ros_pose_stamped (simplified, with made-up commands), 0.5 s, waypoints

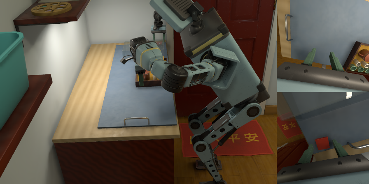R 341 -619 40, 0 0 -100, 100 -9 0, 64. L 455 231 156, 0 0 -100, 0 -100 0, 46. Base. Camera 377 1623 931, 6 -85 -52, -100 -3 -7
right_pose: {position: {x: 0.3407, y: -0.6186, z: 0.0398}, orientation: {x: -0.740, y: -0.673, z: 0.000, w: 0.001}}
right_gripper: {position: 0.0638}
left_pose: {position: {x: 0.4545, y: 0.2312, z: 0.1564}, orientation: {x: -1.000, y: -0.002, z: 0.002, w: 0.000}}
left_gripper: {position: 0.0460}
base: {forward: 0.0000, left: 0.0000, turn_left: 0.000}

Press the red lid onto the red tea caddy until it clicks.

right_pose: {position: {x: 0.3406, y: -0.6187, z: 0.0293}, orientation: {x: -0.740, y: -0.673, z: 0.000, w: 0.001}}
left_pose: {position: {x: 0.4546, y: 0.2312, z: 0.1563}, orientation: {x: -1.000, y: -0.002, z: 0.002, w: 0.000}}
base: {forward: 0.0000, left: -0.0001, turn_left: 0.000}
